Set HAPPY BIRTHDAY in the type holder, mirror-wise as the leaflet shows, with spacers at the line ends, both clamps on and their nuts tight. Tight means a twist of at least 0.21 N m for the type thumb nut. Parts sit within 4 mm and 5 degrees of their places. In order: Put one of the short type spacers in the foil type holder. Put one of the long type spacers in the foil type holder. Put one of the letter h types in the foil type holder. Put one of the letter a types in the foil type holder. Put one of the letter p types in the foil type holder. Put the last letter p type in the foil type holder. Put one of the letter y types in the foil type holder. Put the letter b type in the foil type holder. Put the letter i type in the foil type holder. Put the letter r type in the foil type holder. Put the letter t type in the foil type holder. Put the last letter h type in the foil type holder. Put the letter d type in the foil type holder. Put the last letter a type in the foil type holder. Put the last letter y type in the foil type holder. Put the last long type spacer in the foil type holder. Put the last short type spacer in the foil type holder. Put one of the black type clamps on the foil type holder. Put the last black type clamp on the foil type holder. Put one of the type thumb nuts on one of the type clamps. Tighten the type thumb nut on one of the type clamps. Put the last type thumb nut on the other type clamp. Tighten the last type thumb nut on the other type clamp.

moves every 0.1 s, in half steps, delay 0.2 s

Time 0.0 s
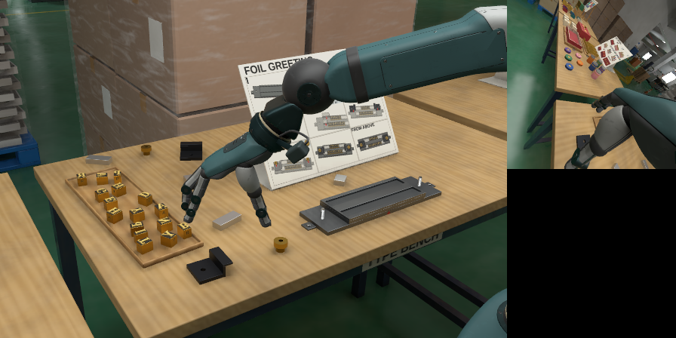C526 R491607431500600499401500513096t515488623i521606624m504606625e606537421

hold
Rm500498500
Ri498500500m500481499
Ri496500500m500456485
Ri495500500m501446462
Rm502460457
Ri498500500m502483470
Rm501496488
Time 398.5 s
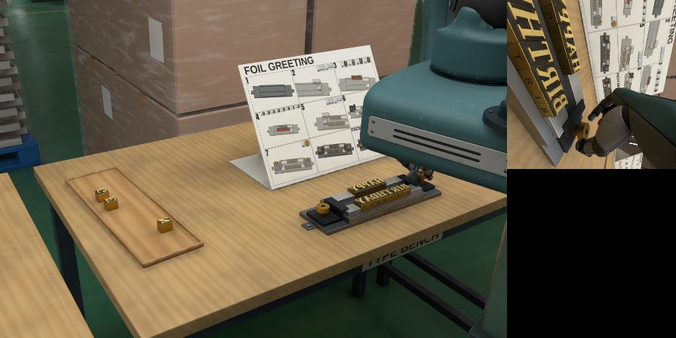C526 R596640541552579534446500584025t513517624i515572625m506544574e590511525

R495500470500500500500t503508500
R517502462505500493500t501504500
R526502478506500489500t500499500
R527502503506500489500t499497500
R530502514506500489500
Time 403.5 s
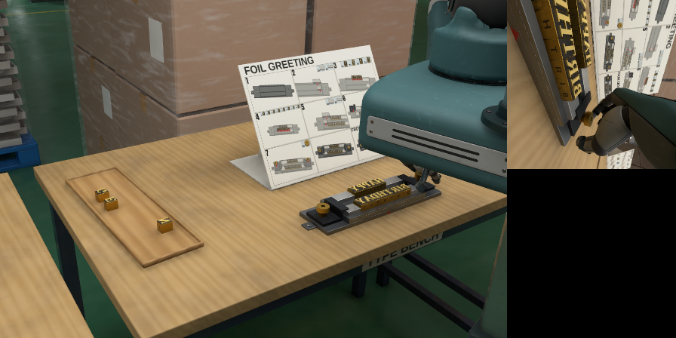C526 R603640537559571539446500584023t515522624i515577626m506544574e595517526

R461496562487500519500
R472496529i500499500
R487500488497500505500i500501500
R484498472497500505500
R475498471495500507500t504503500i500501500
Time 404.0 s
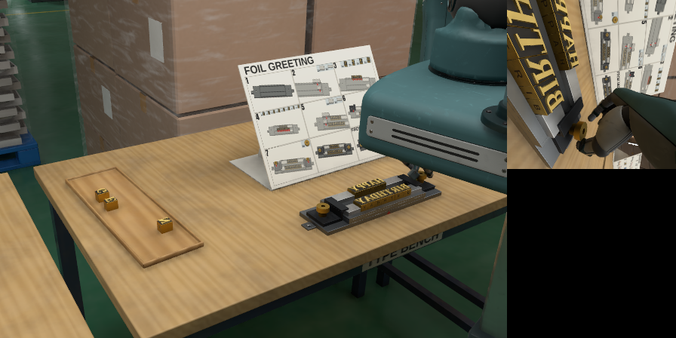C526 R598640544553577534446500584023t512519624i515571625m506544574e591511525

R470498478495500510500t504504500
R480500477t505506500
R504500465502500499500t503506500
R522502465505500490500t500501500
R528502489506500489500t499499500
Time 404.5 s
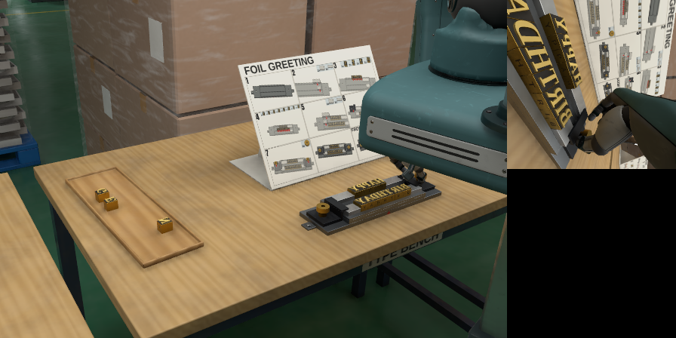C526 R594640537550580532446500584020t517523624i515572625m506544574e588512526

R528502511506500489500
R533502517508500488500t499499500
R536502508509500487500
R534502494508500488500i500496500
R515500508503500495500i500495500
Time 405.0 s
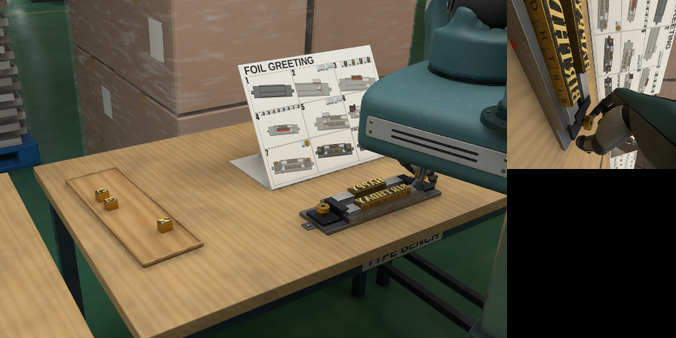C526 R601640537558572538445500584023t516522624i515576626m506544574e594516526

R479498550492500512500i501493500
R463496564487500519500
R474496531i500499500
R485498489497500505500i500501500
R482498470497500505500
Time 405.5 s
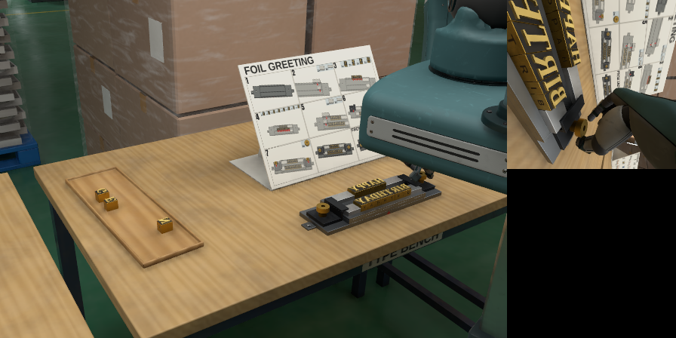C526 R599640545554577535446500584023t513519625i516571626m506544574e591511525

R475500471495500507500t503503500
R470500478495500510500t504504500
R480500477t505506500
R504500465502500499500t504507499
R522500465506500492500t500502500
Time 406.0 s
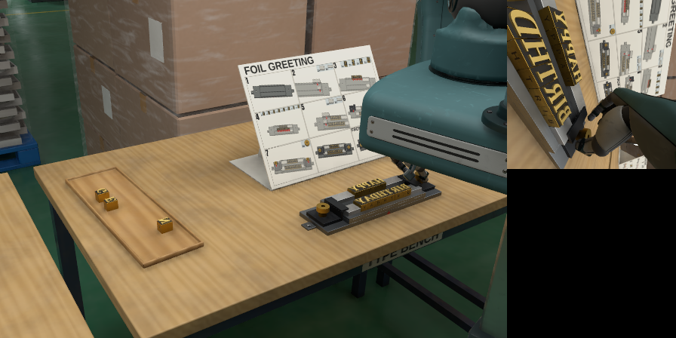C526 R593640539549581532446500584022t516521625i516572626m506544574e588510526

R526500488506500489500t499499500
R529502509506500489500
R533502517508500488500
R538502510509500487500i499498499
R536504496508500488500i499496499
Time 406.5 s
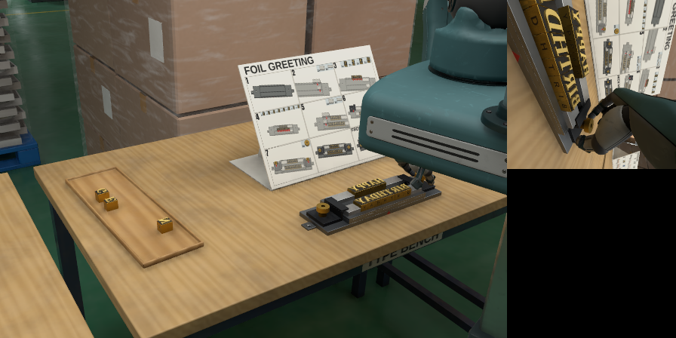C526 R599640537556574537446500584023t516522625i516576626m506544574e593515526

R525502489506500489500i499495499
Ri500493499
hold
Ri501492499
R500500494500500500500i502492500
